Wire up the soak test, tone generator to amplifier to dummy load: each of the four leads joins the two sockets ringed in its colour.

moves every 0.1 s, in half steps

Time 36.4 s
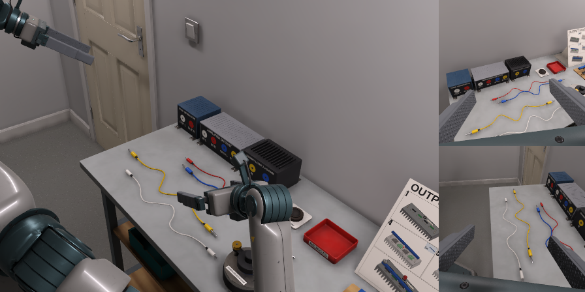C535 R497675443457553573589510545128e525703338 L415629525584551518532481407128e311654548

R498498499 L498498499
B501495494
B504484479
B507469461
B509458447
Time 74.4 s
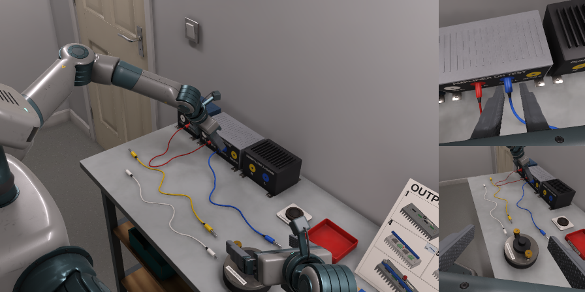C535 R526675403474553580596510524128e530703295 L506725560540586531561500421028e397643541

L524442400500544500500e498470495
L533454395498548499500e509476493
L536464392499550497500e518484492
L538474388499550497500e523490492
L538484386501550498500
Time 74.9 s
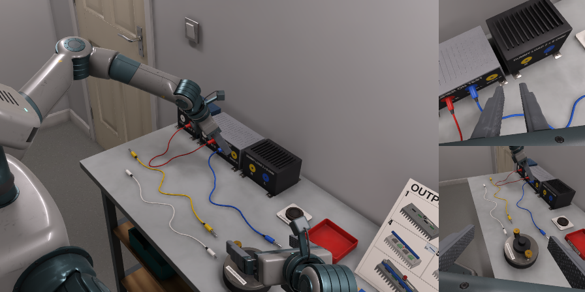C535 R526675403474553580596510524128e530703295 L513716540549586517533500406028e398638540

L539492384500550500500
L539498384500550500500
L541498385498550499500
L538504386499550497500
L538508388499550497500e552518484
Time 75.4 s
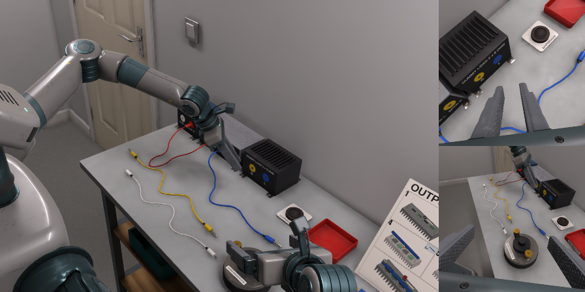C535 R526675403474553580596510524128e530703295 L522715517552586500499500400028e406639538

L537516390499550497500
L538522392499550497500
L535532395498550499500
L536538398499550497500
L533546399499550497500
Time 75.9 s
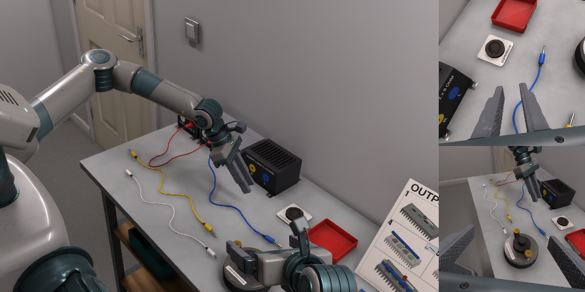C535 R526675403474553580596510524128e530703295 L530721495549585482465500406028e417645534

L532550403499548497500
L529554410498546499500
L524552423498540499500
L518544443498532499500
L511530461499522497500
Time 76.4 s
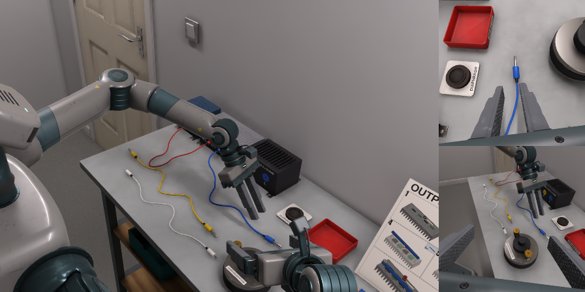C535 R526675403474553580596510524128e530703295 L536731478541585467438499421028e429657529

L504516478
hold
hold
hold
L502504494
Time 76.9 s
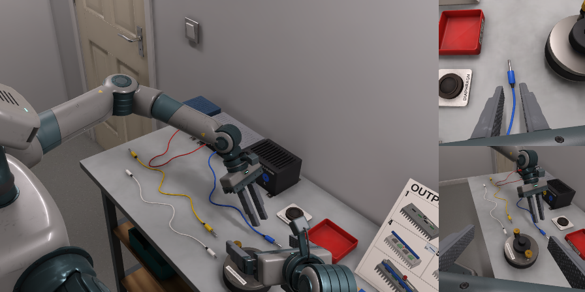C535 R526675403474553580596510524128e530703295 L537733476540584465434500425028e431660528

L508510490
L519522479
L528534472e540520470
L531544469
L528544472
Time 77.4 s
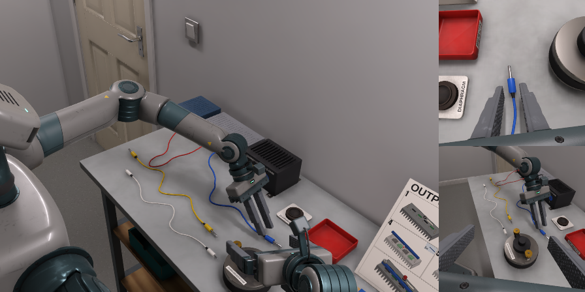C535 R526675403474553580596510524128e530703295 L542739471540584464434500425028e436662524

L518538481
L509530488
hold
hold
L498500499
